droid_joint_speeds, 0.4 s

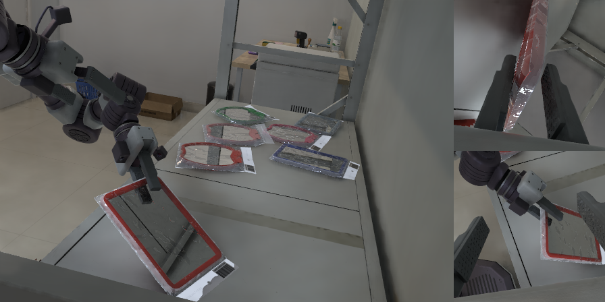R joints 89 21 -50 141 -82 -13 -56, 398 81 295, 31 75 -58, 95 -22 23, 104. L joints 18 40 -8 130 -67 -25 -4, 502 129 99, 61 -63 -49, 48 -20 86, 30. Torso joints 640. Camera 766 -591 517, -16 91 -37, 97 22 12

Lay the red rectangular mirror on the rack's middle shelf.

[0.00, 0.00, 0.00, 0.00, 0.00, 0.00, 0.00, 0.00, -0.14, 0.00, 0.00, -0.08, 0.03, 0.02, -0.13, 0.42, -0.001]
